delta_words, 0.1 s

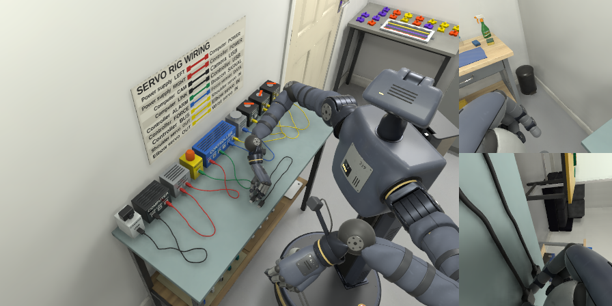R 109 1158 838, -41 74 -53, 79 0 -62, 4, tips 15 32 124, 16 59 126, 7 43 73, -10 40 65, -22 39 59. L 111 790 363, -32 88 34, 76 3 65, 9, tips 16 -30 124, 15 -64 125, 6 -43 74, -10 -40 66, -22 -39 59. Base. Camera 1172, 0 73 68, 100 0 0

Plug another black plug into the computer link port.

R left 1 down 1 tipaway 0 close 4t504531486i506471484m500500497r500500497l501501497 L right 0t500500500i500500500m500500500r500500500l500500500 B500500500
